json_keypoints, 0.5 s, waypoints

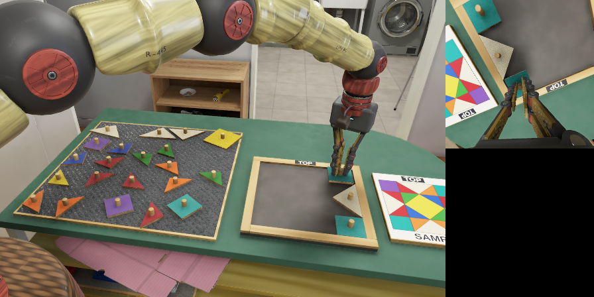R 658 -536 896, -1 0 -100, 34 94 0, 10. Camera -115 -404 1430, 82 19 -55, 22 -98 -1
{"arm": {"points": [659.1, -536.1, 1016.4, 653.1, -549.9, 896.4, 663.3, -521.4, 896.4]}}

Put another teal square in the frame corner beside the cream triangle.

{"arm": {"points": [661.7, -540.4, 1010.4, 656.3, -553.2, 890.4, 665.6, -527.1, 890.4]}}
